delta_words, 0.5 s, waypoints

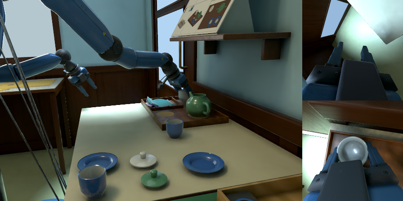R 172 271 1205, 49 81 32, 55 0 -84, 70. L -336 244 1241, 42 83 36, -63 55 -55, 50. Base. Camera 1088, -1 24 97, 100 3 0

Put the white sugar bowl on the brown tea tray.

R right 1 down 16 near 1 tipaway 0 close 10 L right 0 tipaway 0 B500500500
